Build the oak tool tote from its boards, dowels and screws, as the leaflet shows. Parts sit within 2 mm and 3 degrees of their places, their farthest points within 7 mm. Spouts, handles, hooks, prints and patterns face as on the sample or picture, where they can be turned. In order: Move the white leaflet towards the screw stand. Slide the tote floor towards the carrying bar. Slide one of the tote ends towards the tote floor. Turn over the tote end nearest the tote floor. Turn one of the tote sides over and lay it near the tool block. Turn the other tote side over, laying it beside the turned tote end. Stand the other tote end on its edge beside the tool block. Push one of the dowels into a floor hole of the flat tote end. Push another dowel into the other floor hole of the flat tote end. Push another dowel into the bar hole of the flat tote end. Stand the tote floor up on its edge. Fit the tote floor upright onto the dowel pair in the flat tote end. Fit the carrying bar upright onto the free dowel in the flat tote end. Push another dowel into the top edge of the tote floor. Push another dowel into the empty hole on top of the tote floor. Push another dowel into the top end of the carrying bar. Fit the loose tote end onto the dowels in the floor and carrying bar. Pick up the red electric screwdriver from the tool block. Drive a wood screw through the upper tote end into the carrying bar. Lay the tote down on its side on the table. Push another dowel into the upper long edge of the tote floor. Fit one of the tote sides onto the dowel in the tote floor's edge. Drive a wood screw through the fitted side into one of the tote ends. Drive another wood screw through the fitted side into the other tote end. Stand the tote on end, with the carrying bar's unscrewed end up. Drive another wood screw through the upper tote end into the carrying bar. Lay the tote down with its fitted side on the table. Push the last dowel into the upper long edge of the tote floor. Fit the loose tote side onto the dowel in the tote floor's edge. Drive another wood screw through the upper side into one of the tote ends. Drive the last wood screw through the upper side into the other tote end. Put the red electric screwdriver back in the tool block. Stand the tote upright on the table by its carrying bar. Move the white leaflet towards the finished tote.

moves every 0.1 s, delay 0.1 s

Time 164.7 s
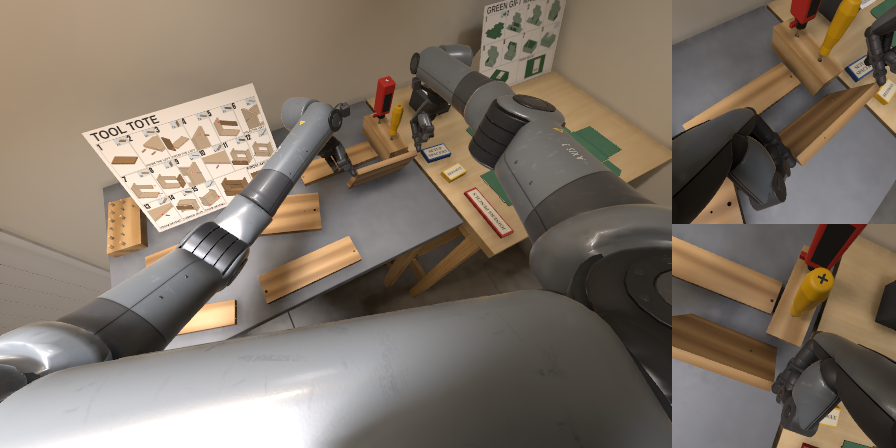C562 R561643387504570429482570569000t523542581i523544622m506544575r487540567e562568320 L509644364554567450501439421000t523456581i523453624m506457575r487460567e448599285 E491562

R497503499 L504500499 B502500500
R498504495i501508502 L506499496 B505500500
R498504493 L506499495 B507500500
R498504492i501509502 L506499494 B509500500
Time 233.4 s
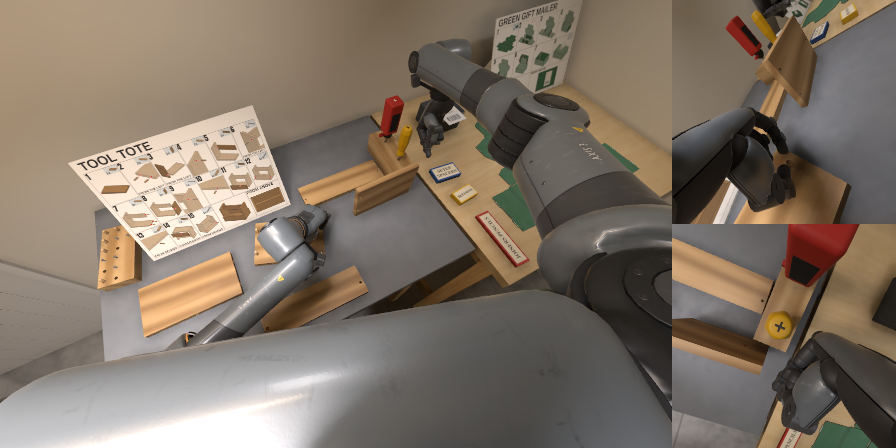C562 R564636376512552415491585551000t523544580i524547624m506544575r487540567e568567318 L485663327500600509457508410005t517468608i525439609m506456575r487460566e419619231 E491562

L494499493493500500500
L496503496
L499506499
L500508499
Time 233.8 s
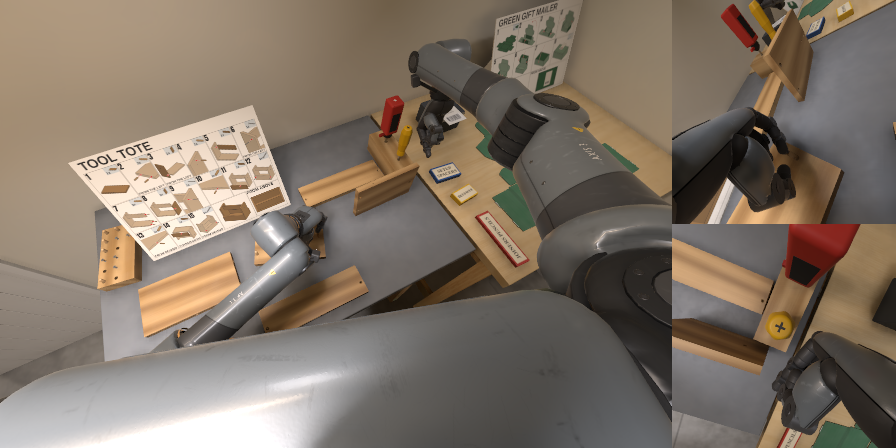C563 R564636376512552415491585551000t523544580i524547624m506544575r487540567e568567318 L483663325500600500457500410005t517468608i525439609m506456575r487460566e417618232 E491562

L500507499
L499505500
hold
hold
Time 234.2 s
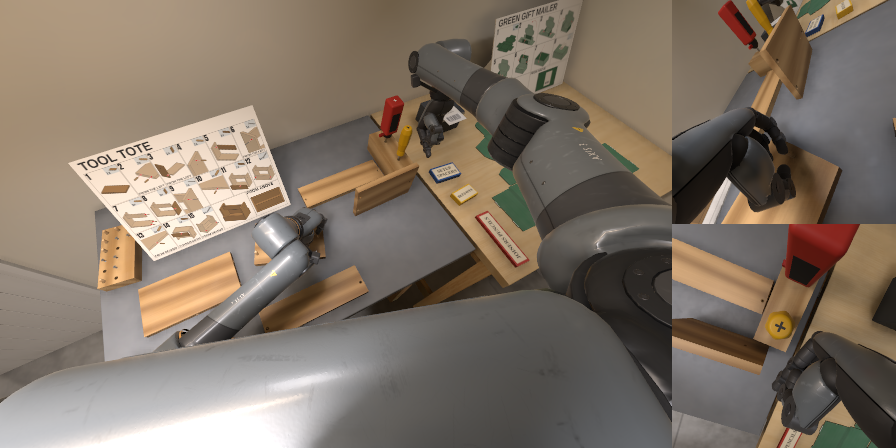C562 R564636376512552415491585551000t523544580i524547624m506544575r487540567e568567318 L483665325501600501457501410004t517468608i525439608m506456575r487460566e417618232 E491562

L499507499i500499502
L500512500
L500514500499500501500
L499516499i500497504
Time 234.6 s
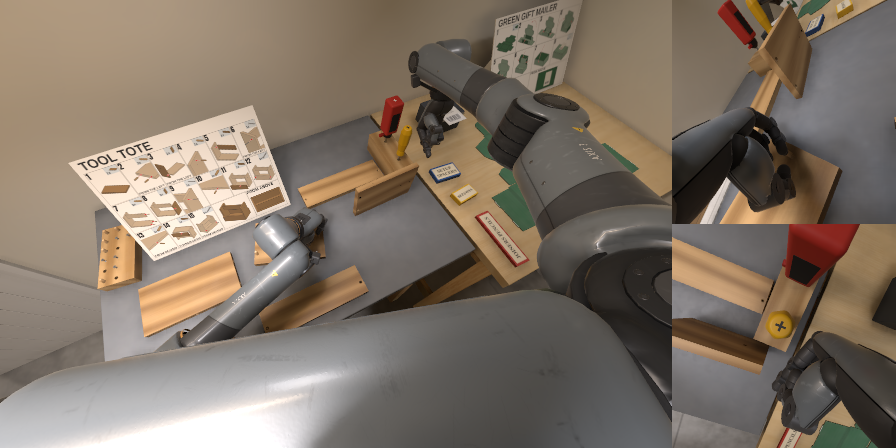C562 R564636376512552416491585551000t523544580i524547624m506544575r487540567e568567318 L483666326501600501457502410003t517468608i525441606m506456575r487460566e418618232 E491562

L499519498
L498520498i500495506
L498519497i500493507
Li500490509
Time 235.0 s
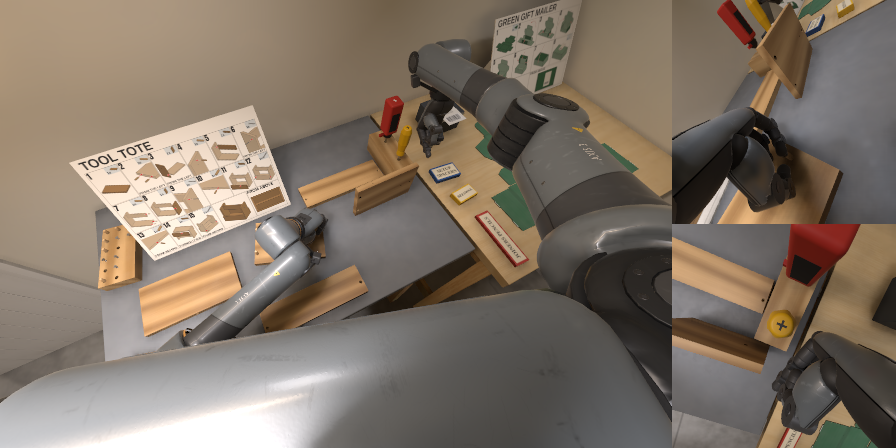C562 R564636376512552416491585552000t523544580i524547624m506544575r487540567e568567319 L484668327502600503457503410001t517468608i525445604m506456575r487460566e418618233 E491562

Li501489510
Li501487511
R500499502 L497517495i501486512
R500487502 L497510495i501484512
R500474502 L497501495i501483512
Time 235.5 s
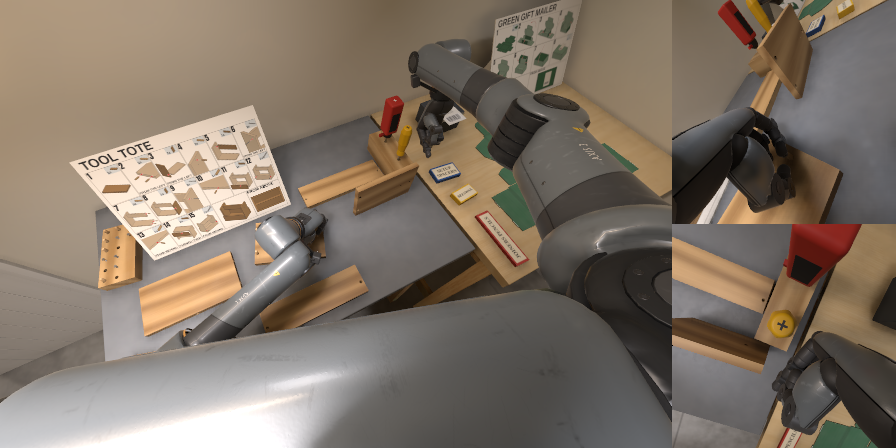C562 R564636376512552416491585552000t523544580i524547624m506544575r487540567e569567319 L484667327502600503457503410002t517468608i525444605m506456575r487460566e418618233 E491562

R500462502 L497493496i501484510
R500455501 L499486499i501486507
R500452500 L500482501i501491503
R500453499 L500480501i499505496
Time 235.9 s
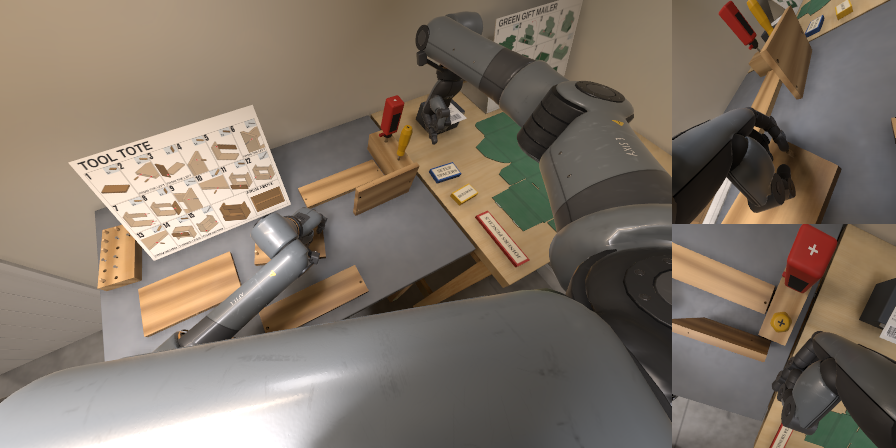C562 R564620376512553416491585552000t523544581i524547624m506544575r487540567e577561317 L483663325500600500457500410009t517468608i526429616m506456575r487460566e417618232 E491562

R499461499 L500487499i499511493
R499472498 L500495499i499510494
R500485499e502491500
hold
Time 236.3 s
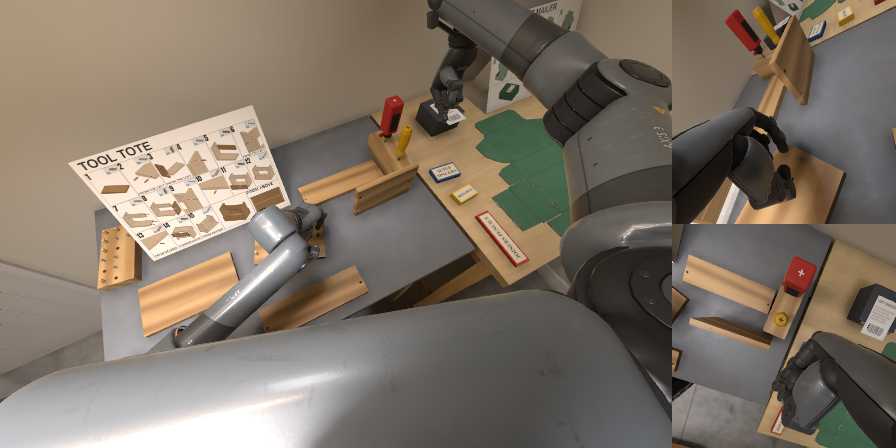C562 R564604375512553416491585552000t523544581i524547624m506544575r487540567e581555316 L483658325500600500457500410005t517468608i525437610m506456575r487460566e417618233 E491562

hold
hold
hold
hold
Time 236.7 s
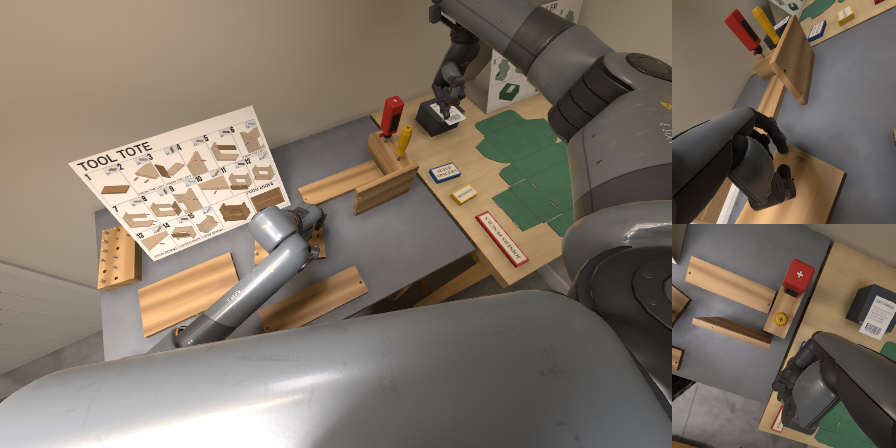C563 R564603375512552415491585551000t523544581i524547624m506544575r487540567e581554316 L483658325500600500457500410004t517468608i525439609m506456575r487460566e417618233 E491562

R499500499
R499501499
hold
hold
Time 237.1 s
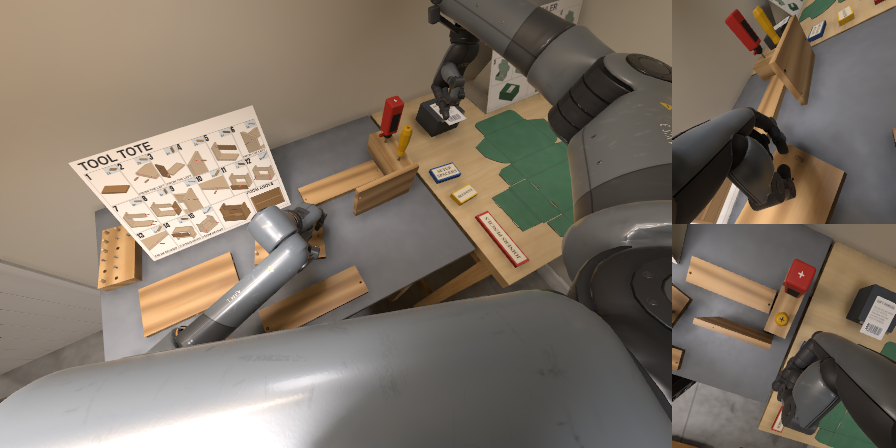C562 R564603375512552415491585551000t523544581i524547624m506544575r487540567e581554316 L483658325500600500457500410004t517468608i525439609m506456575r487460566e417618233 E491562

hold
B500500504
B500500517
R499500500 L499500500 B500500536
L498500500 B500500554
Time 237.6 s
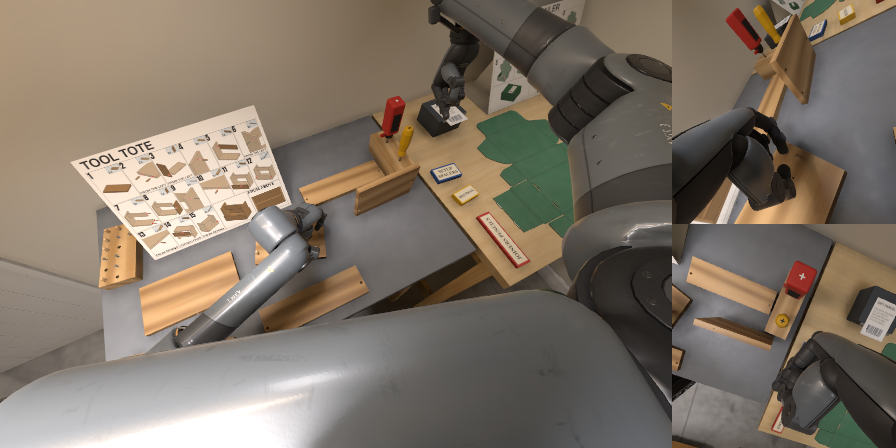C562 R564603375512552415491585551000t523544581i524547624m506544575r487540567e581554316 L482658325500600500457500410004t517468608i525439609m506456575r487460566e417618233 E491562

R495499501 B500500563
B500500565
B500500560
B500500549
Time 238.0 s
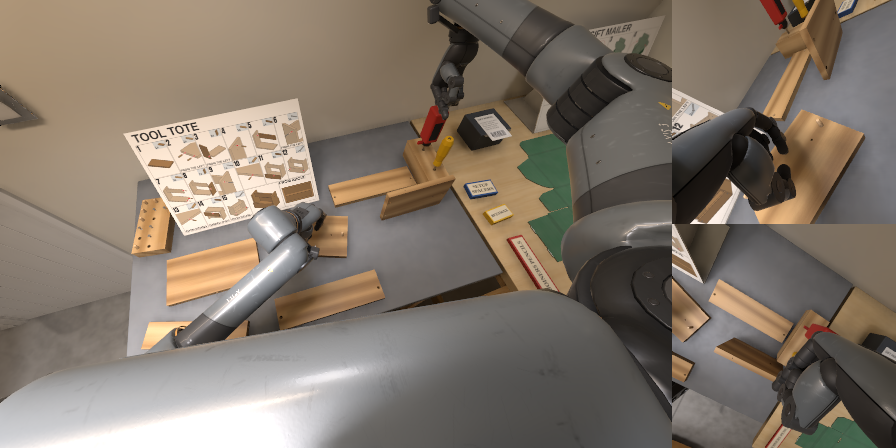C563 R564603375512552415491585551000t523544581i524547624m506544575r487540567e581554316 L483658324500600500457500410004t517468608i525439609m506456575r487460566e417618233 E491562

B500500533
R503500499 B500500514
R504501499 L502500500
hold
